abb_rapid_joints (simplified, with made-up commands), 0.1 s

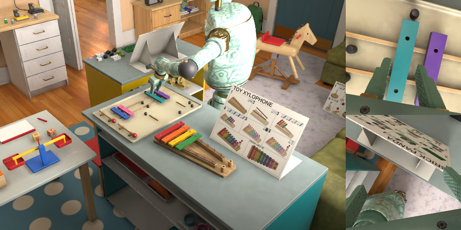R joints 58 126 -19 138 -86 86 -174, 327 -363 382, 41 -2 -91, -2 -100 1, 110. L joints 92 65 -107 125 -134 65 8, 449 252 66, 26 -23 -94, -67 -74 0, 36. Torso joints 287. Base. Camera 196 2119 1127, 6 -83 -55, -100 -8 0
T_ROB_R: MoveAbsJ [57.9,126.1,-18.7,137.6,-85.6,86.1,-174.1], v10, fine, tool0;
T_ROB_R: g_MoveTo 110.0;
T_ROB_L: MoveAbsJ [92.4,64.7,-106.7,124.9,-133.9,64.6,7.8], v10, fine, tool0;
T_ROB_L: g_MoveTo 35.7;
Set_torso [287.4];
Set_base [0.0,0.0,0.0];

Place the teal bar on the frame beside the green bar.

T_ROB_R: MoveAbsJ [58.2,126.2,-18.6,137.6,-85.6,86.1,-174.2], v20, fine, tool0;
T_ROB_L: MoveAbsJ [90.6,64.4,-107.0,124.0,-135.2,63.1,8.5], v80, fine, tool0;
Set_base [-0.1,-0.2,0.0];
